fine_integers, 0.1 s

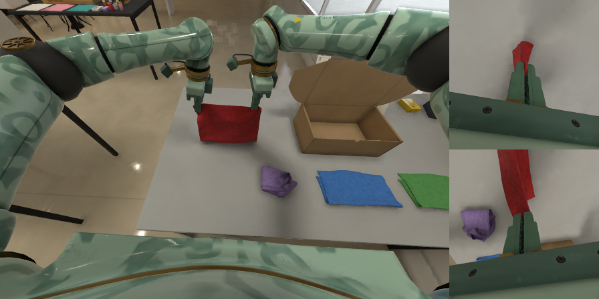R 551 -78 233, 1 0 -100, 100 8 1, 3. L 547 120 216, 1 14 -99, 100 -1 1, 2. Base. Head 3 56. Camera 132 4 577, 56 3 -83, 5 -100 0
55060,-7808,23253,21233,23065,185,256,54704,12007,21625,-21679,-21389,-1544,241,0,0,0,519,9796

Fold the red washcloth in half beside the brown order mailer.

53277,-7821,21783,21277,23059,164,0,52903,12080,20140,-21613,-21456,-1424,0,17,0,0,524,9793
